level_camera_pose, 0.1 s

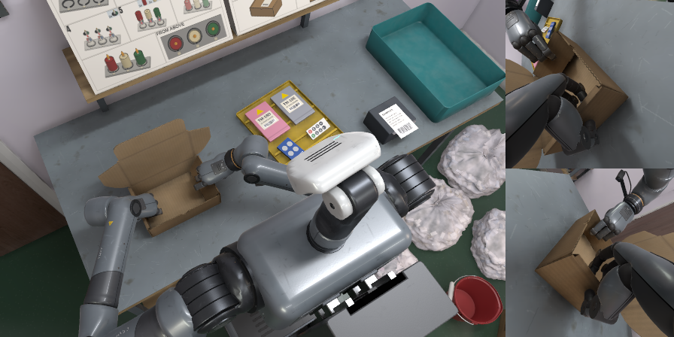R -113 1134 522, -31 91 28, -87 -15 -48, 9, tips 16 29 108, 25 62 109, 6 46 69, -13 41 59. L -296 1156 412, -25 95 17, -88 -15 -45, 4, tips 17 -30 108, 25 -54 106, 6 -48 67, -14 -43 56. Base. Camera 1189, 2 90 44, 100 -3 0
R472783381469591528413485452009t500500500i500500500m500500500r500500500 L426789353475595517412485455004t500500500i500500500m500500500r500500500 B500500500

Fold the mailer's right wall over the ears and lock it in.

R472783381458589519416471454004t502504499i500497499m500497505r500499506 L426790353476596517412486456000t502486495i500503498m500502499
